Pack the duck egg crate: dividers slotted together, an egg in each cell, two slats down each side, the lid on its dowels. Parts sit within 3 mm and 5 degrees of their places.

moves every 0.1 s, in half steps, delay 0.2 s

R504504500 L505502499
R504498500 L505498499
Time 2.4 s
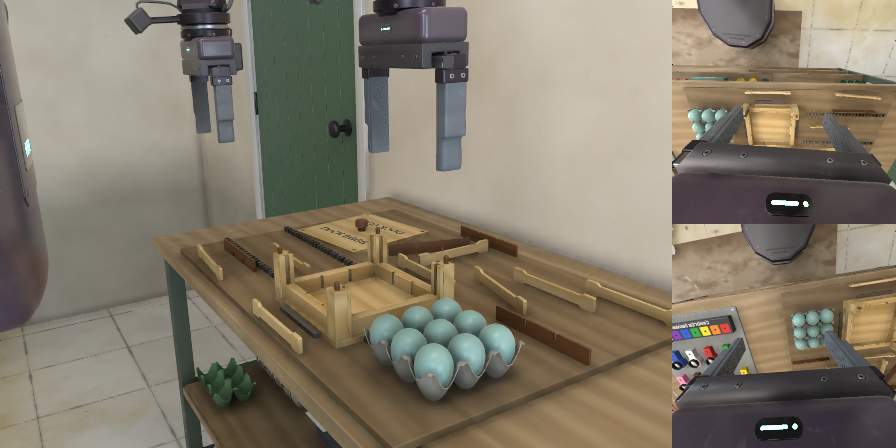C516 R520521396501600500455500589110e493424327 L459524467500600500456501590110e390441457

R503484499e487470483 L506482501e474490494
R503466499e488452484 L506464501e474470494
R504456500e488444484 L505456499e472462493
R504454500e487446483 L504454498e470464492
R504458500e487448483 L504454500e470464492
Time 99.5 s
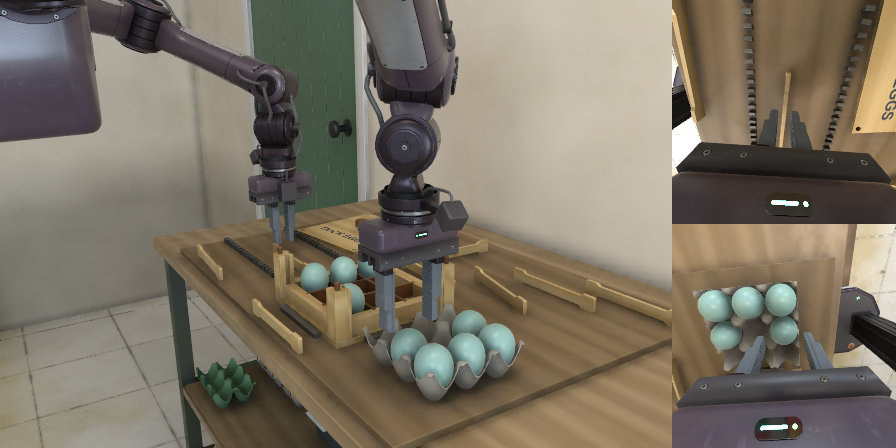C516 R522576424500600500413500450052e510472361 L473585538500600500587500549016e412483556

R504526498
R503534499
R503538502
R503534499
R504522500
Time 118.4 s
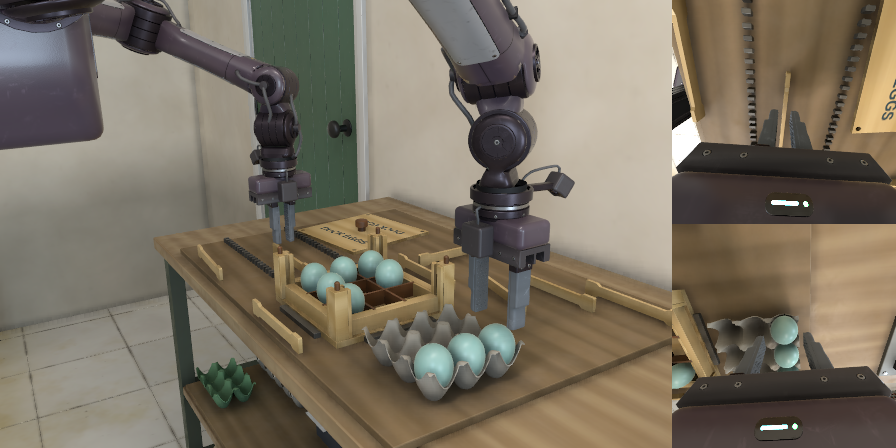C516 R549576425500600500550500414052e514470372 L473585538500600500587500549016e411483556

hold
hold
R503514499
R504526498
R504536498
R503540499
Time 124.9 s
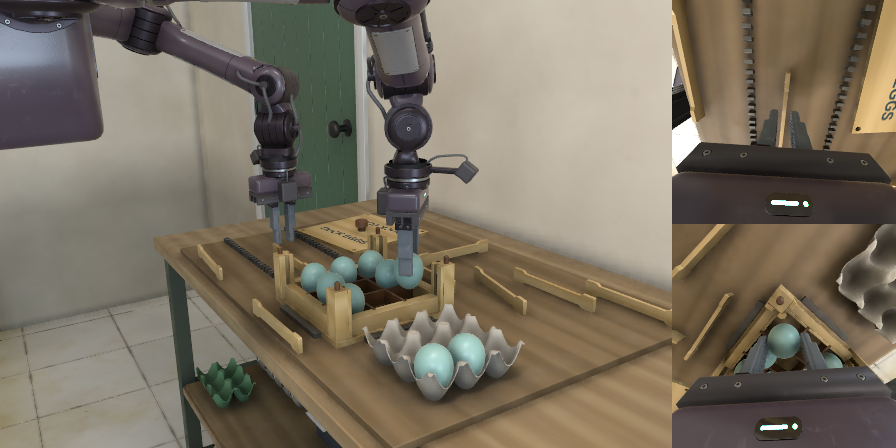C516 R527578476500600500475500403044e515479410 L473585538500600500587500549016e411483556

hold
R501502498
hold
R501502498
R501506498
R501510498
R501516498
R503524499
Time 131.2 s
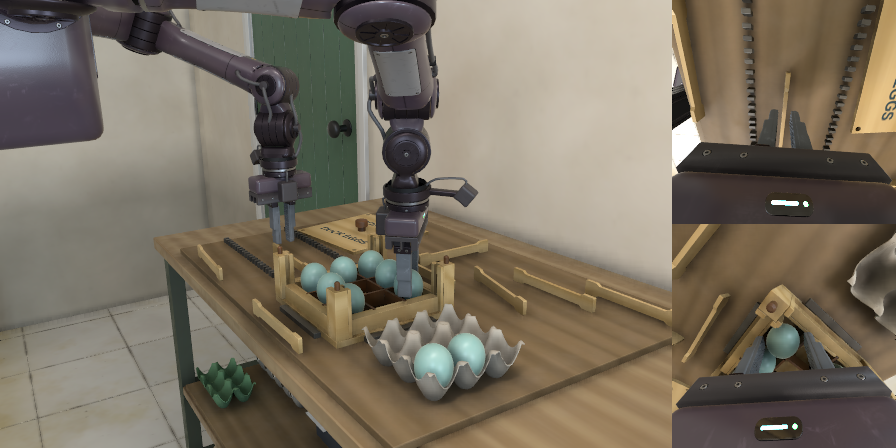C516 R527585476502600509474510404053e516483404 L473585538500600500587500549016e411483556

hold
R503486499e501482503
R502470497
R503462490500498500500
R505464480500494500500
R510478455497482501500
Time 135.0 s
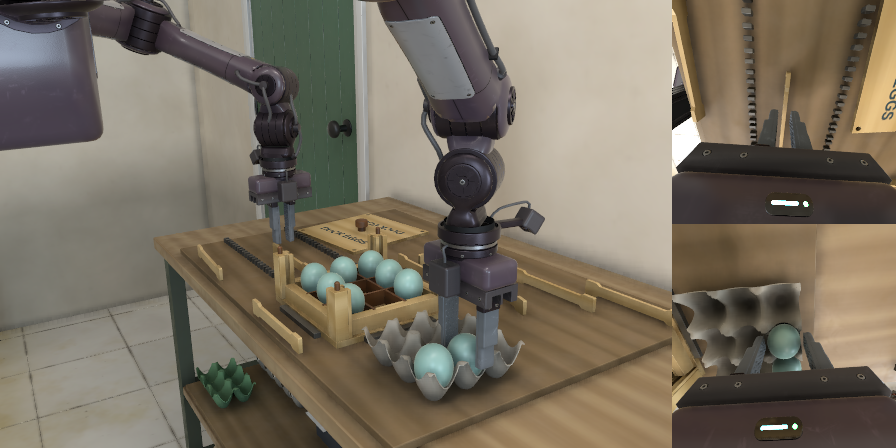C516 R539585419500600500550500413052e512475365 L473585538500600500587500549016e411483556

hold
R503502499500502500492
R501502503498502499500
R499500506495502497500
R500498504497502498500
R502494501502500501500
R503490499
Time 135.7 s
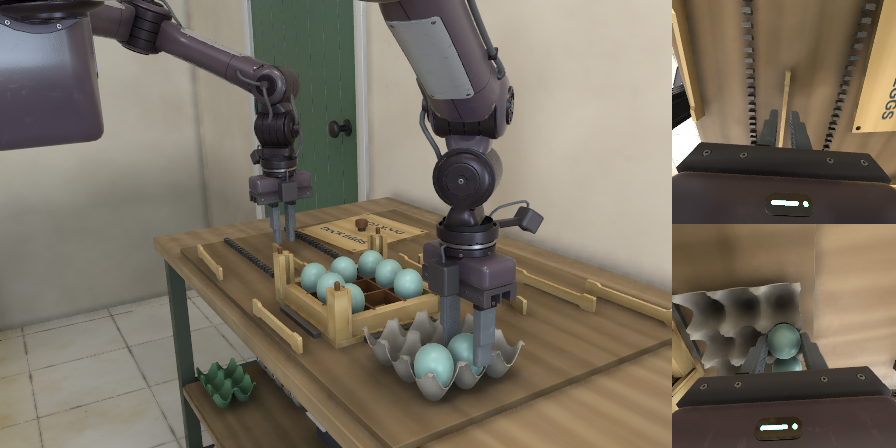C516 R539585419501600499550498413044e512475365 L473585538500600500587500548016e411483556

R504486498503500502500
hold
hold
hold
hold
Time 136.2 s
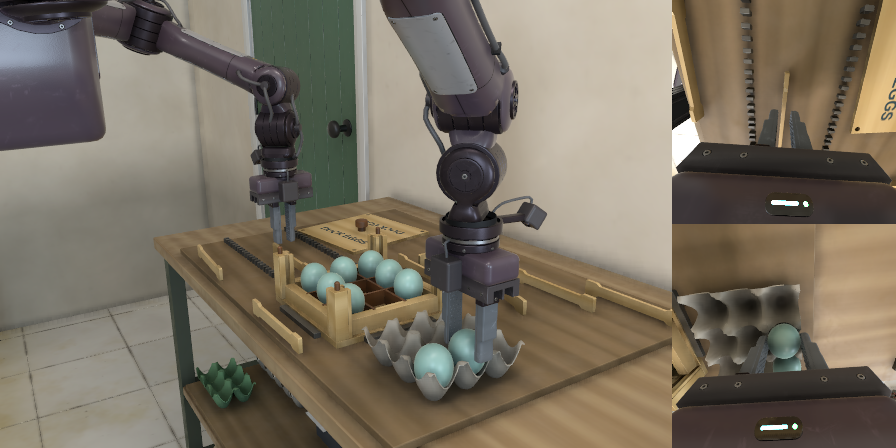C516 R539584420500600500550500413044e512474364 L473585538500600500587500549016e411483557

hold
hold
hold
R503506499
hold
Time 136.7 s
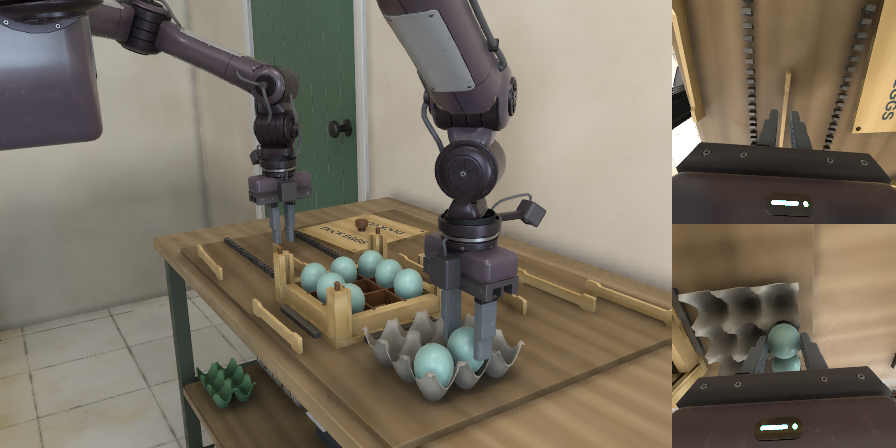C516 R539583419500600500550500413044e511474363 L473585538500600500587500549016e411483556

hold
hold
R503490499
R503474499
R502462501
R500456504
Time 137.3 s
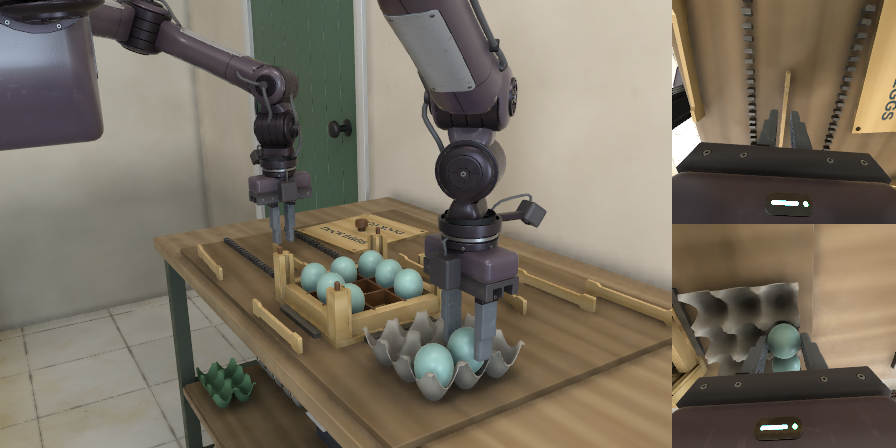C516 R539582419500600500550500413044e511474363 L473585538500600500587500549016e411483556

R493470519
R483490541
R472502567e521492556
R463504587
R459502599
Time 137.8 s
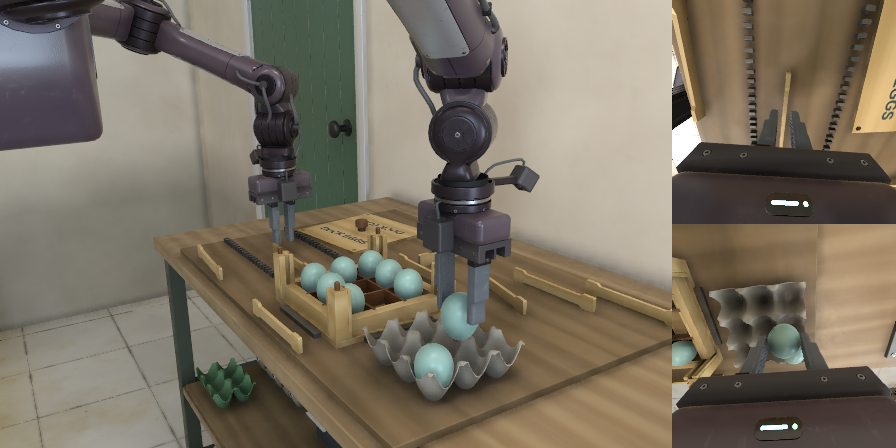C516 R537573424500600500550500413044e511471363 L473585538500600500587500549016e411483556

R455504601
R454504603
R456504599
R459508590
R466516575e498506580
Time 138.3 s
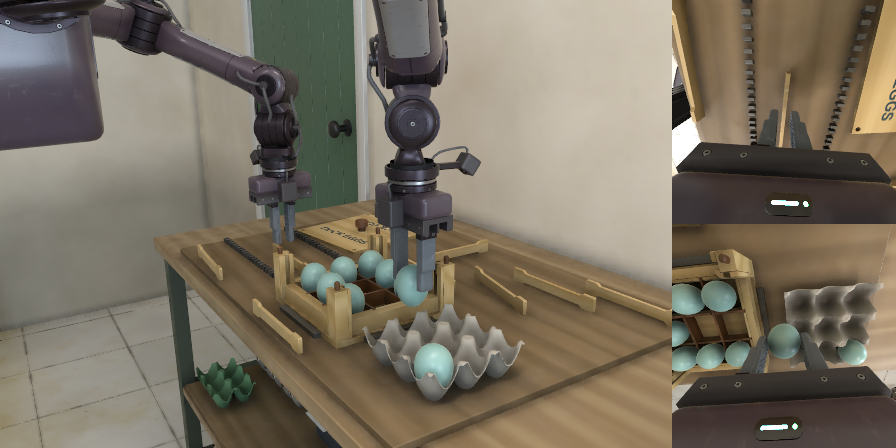C516 R525573451500600500550500413044e517472385 L473585538500600500587500549016e411483556

R479524552
R488530528
R497520510
hold
hold
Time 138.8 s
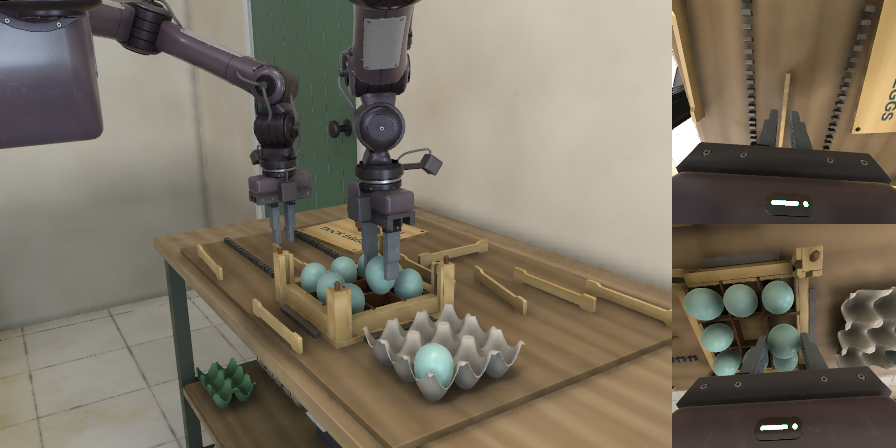C516 R516578469500600500550500413044e517476403 L473585538500600500587500549016e412483556

hold
hold
hold
R500502500
hold
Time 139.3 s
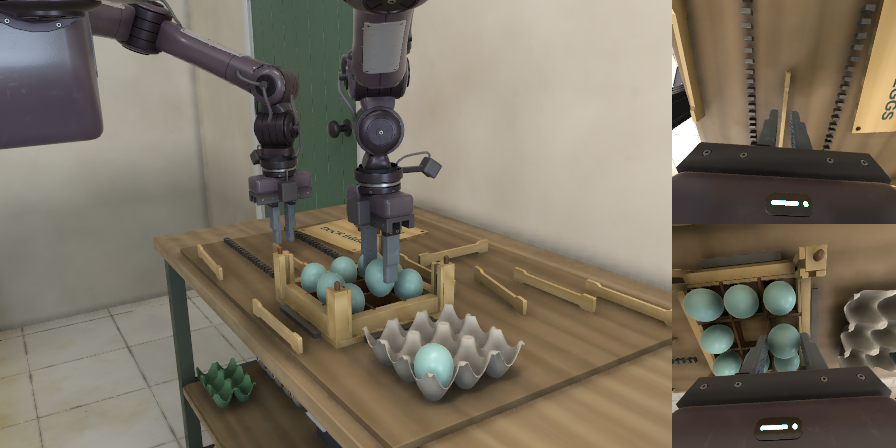C516 R516578469500600500550500413044e517476403 L473585538500600500587500549016e412483556

R501500498
hold
hold
hold
R501508498
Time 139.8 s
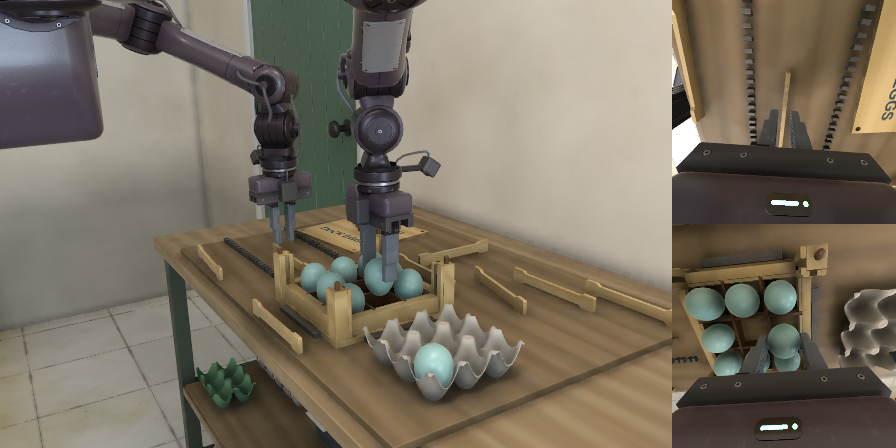C516 R516578470500600500550500413044e517476403 L473585538500600500587500549016e411483556

R501514498
R503522499
R503528499
R503528499
R501524498500500500510
R501516498500500500508
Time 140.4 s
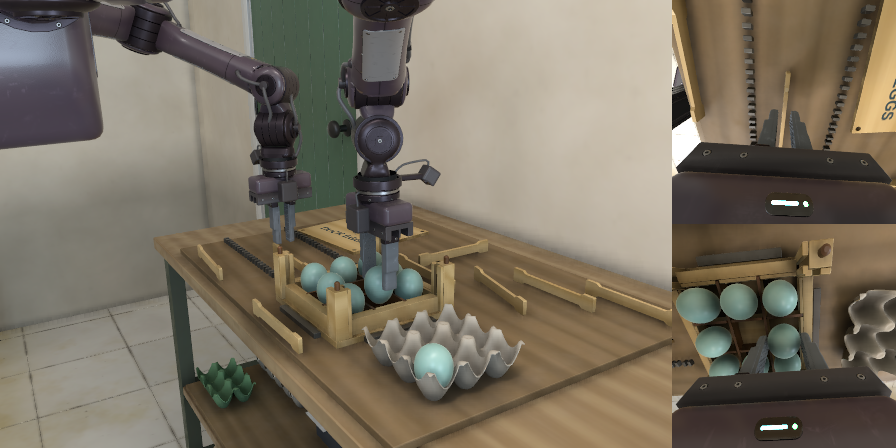C516 R516582469500600500550500413044e516478404 L473585538500600500587500549016e411483556

R503510499
hold
hold
hold
hold
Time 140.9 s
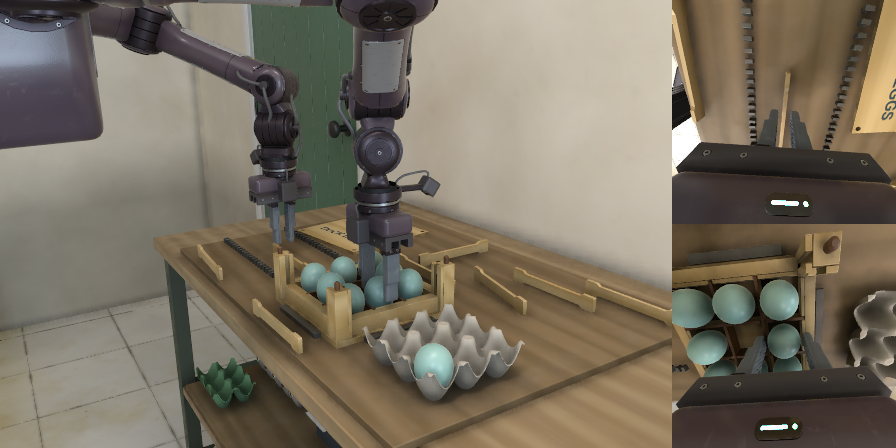C516 R516585469500600500550500413050e516480405 L473585538500600500587500549016e412483556

hold
R503486499
R502470497
R503462490
R506464478
R514476452
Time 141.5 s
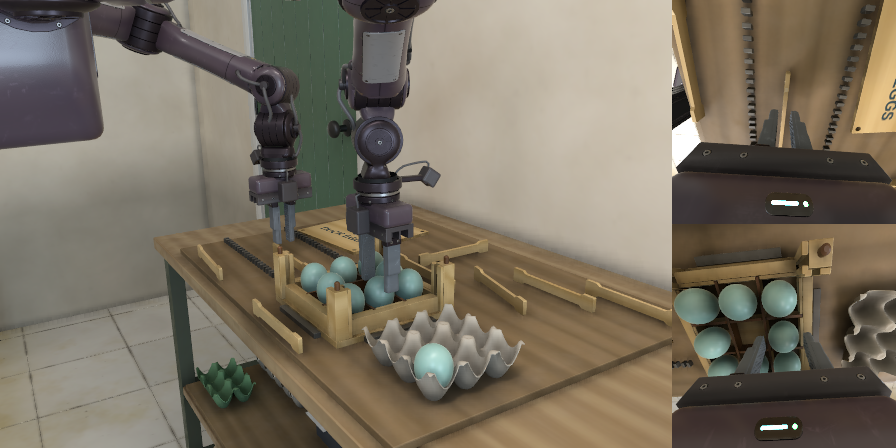C516 R516582469500600500550500413052e516478404 L473585538500600500587500549016e412483556

R520494422
R526504395e498482411
R529504378
R531504372
R530504374
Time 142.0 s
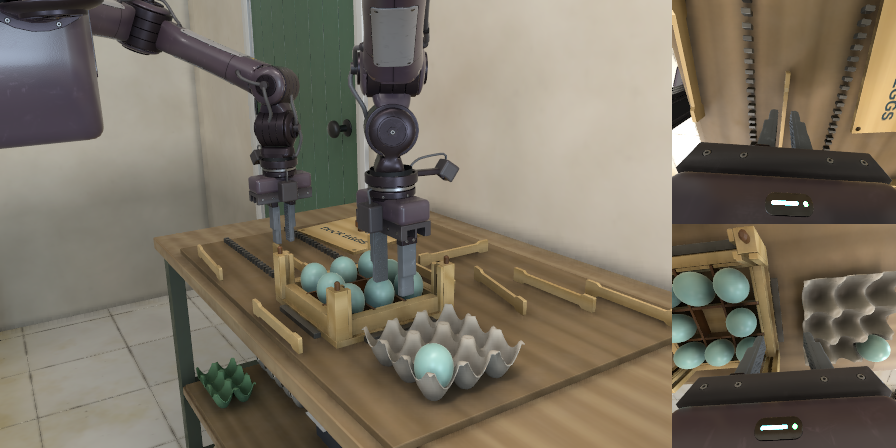C516 R520576449501600500550500413052e517473387 L473585538500600500587500549016e412483556

R529504383
R525504397
R518504425
R513504457
R508504482
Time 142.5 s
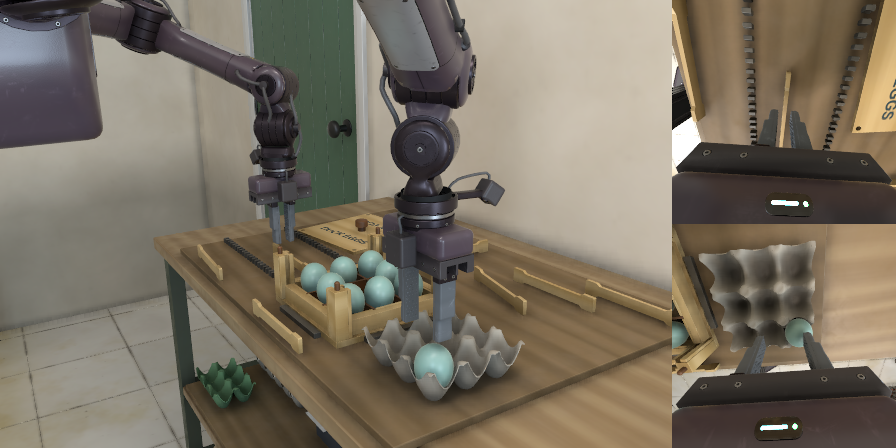C516 R527576417500600501550500413052e508472357 L473585538500600500587500549016e411483556

R506504494
hold
hold
hold
hold
R503514499
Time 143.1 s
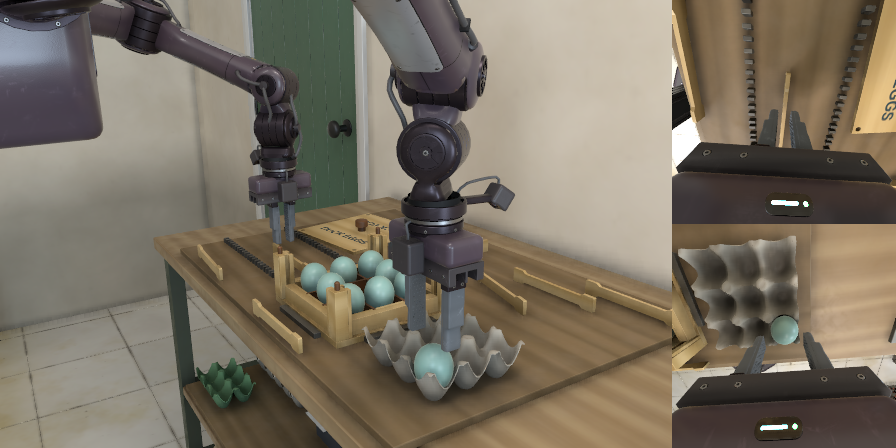C516 R528576413500600500550500413052e506473353 L473585538500600500587500549016e411483556

R504526500
R504536500
R503540499
R503532499
R501522498
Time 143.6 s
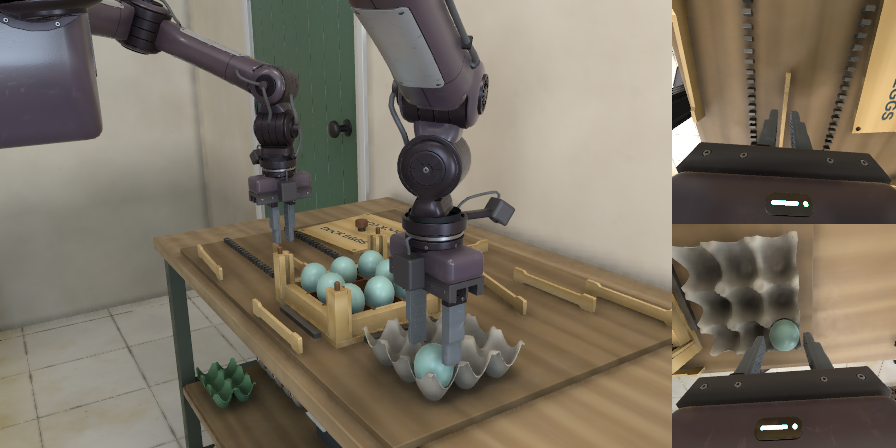C516 R528581413500600500550500413052e507474354 L473585538500600500587500549016e411483556

hold
R503506499
hold
R503504499500498500486
hold
hold
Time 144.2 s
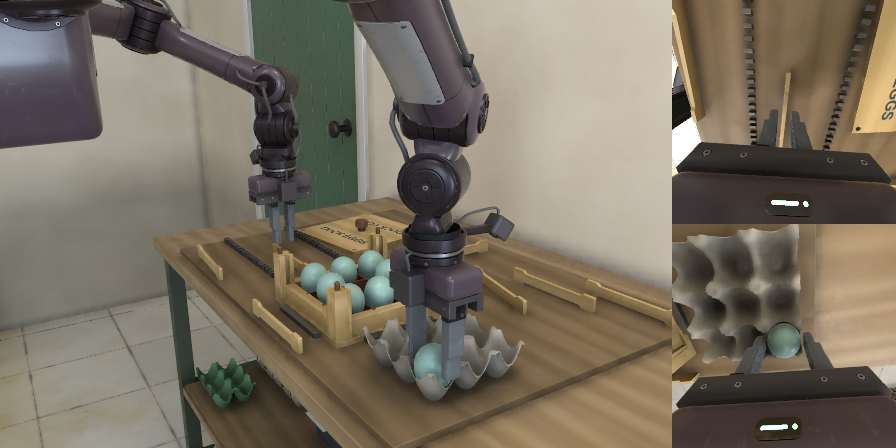C516 R528585413500600500550500413052e507476355 L473585538500600500587500549016e411483556

hold
hold
hold
R502502501497500501492
R500502504497500498500
R499498506
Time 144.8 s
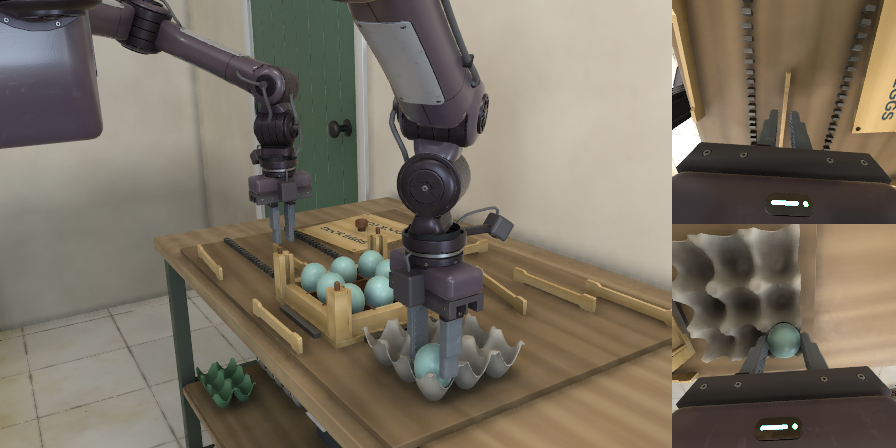C516 R528585413501600500550500414044e507476355 L473585538500600500587500549016e411483556

R501496503498500499500
R502492501501500503500
R503488499
R503486499
R503486499503500499500
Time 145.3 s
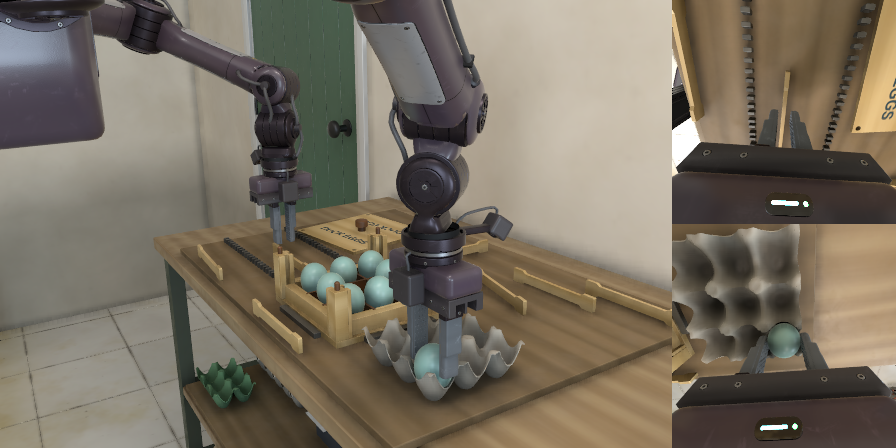C516 R528585413501600499550499414044e508476356 L473585538500600500587500549016e411483556

hold
hold
hold
hold
hold
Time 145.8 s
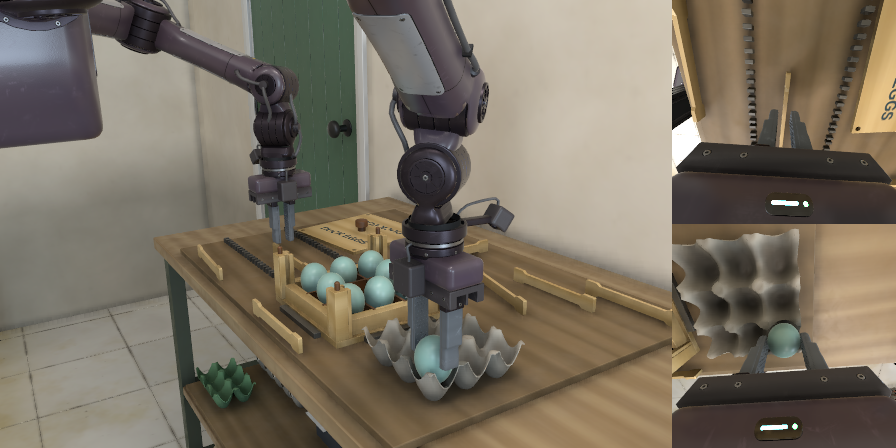C516 R528582414501600500550500414044e507475355 L473585538500600500587500549016e411483556

R505508499
R505508499
hold
hold
hold
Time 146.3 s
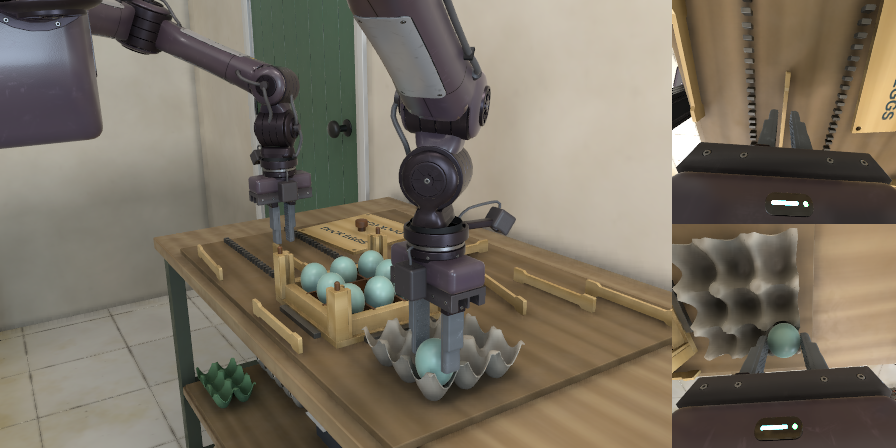C516 R529583413500600500550500414044e507475355 L473585538500600500587500549016e412483556

R503490499
R503474499
R502452501
R499436506499504502500
R495442525499510502500
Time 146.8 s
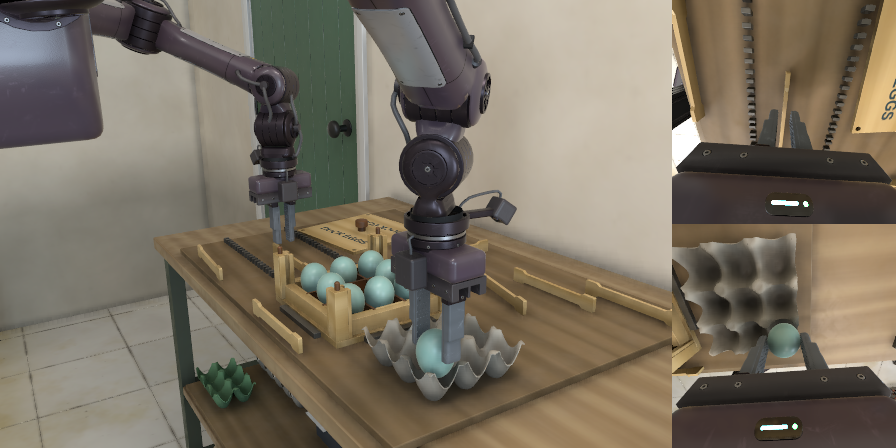C516 R529579413500600500550500414044e506474354 L473585538500600500587500549016e411483556

R490460545500516500500
R483482573500524500500
R478496594500530500500
R475504603500534500500
R473504607502536501500
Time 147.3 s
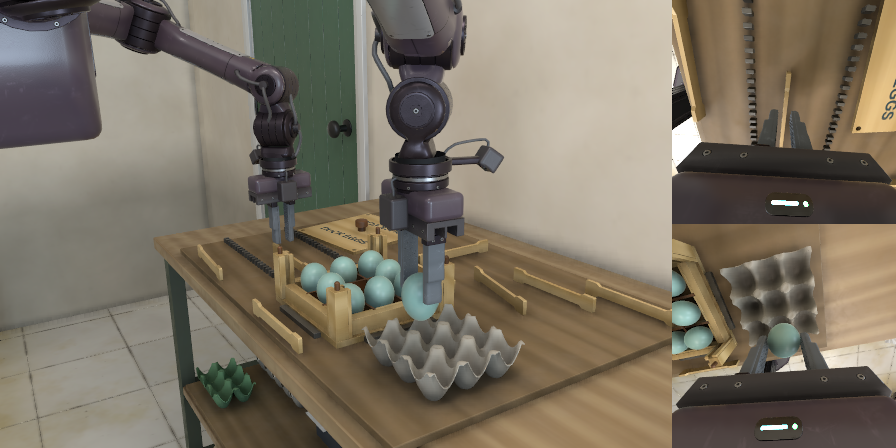C516 R526567423500600500539500408044e508471358 L473585538500600500587500549016e411483556

R470504607502536501500e527500601
R468502606500536500500e519500611
R470502607500536500500e513504609
R471504606502536501500e500492611
R473506598502534501500e493490603
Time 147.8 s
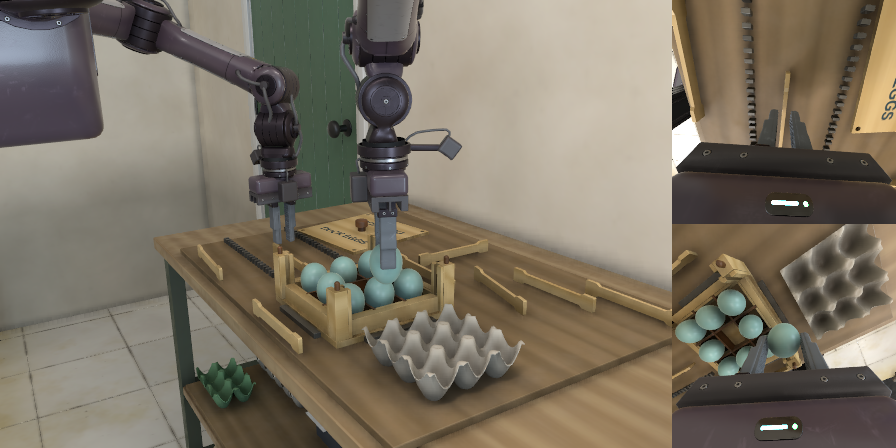C516 R516567456500600500503500400044e517472385 L473586538500600500587500549016e412483556

R477514586500530500500e491508592
R484534563500522500500e487524574
R490554538500514500500e487530555
R498552515e491528532
R502536504503502499500e495514516
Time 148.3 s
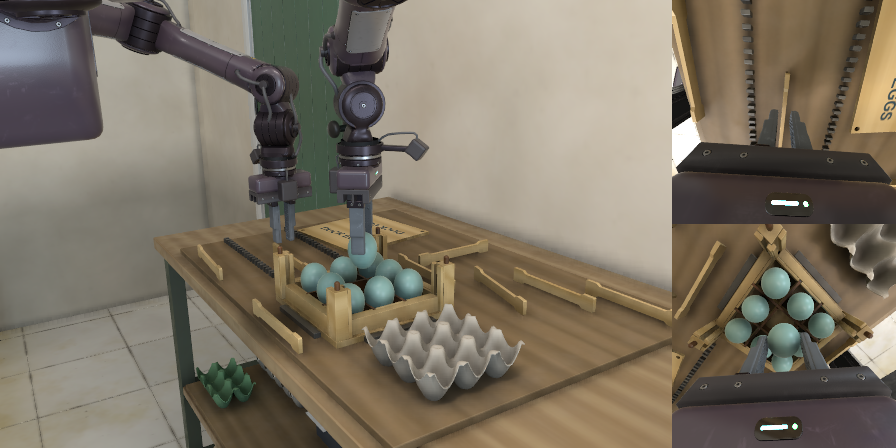C516 R509572480500600499476499403044e515474410 L473585538500600500587500549016e411483556

R504522498
R501508498
hold
hold
hold
